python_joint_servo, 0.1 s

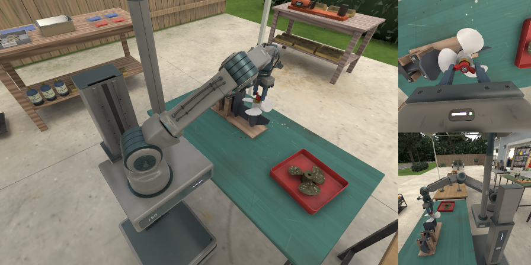R joints -73 59 45 62 -39 73 -146, 27 659 988, 1 1 -100, 98 -20 1, 48. Torso joints 557. Base. Camera 495 -120 1590, -55 45 -71, 64 76 -1
arm.servo_j([-1.267, 1.022, 0.780, 1.073, -0.688, 1.281, -2.542])
arm.gripper.move(0.048)
torso.move(0.557)
base.move(0.000, 0.000, 0.000)

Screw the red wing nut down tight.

arm.servo_j([-1.282, 1.009, 0.739, 1.075, -0.651, 1.271, -2.339])
arm.gripper.move(0.038)
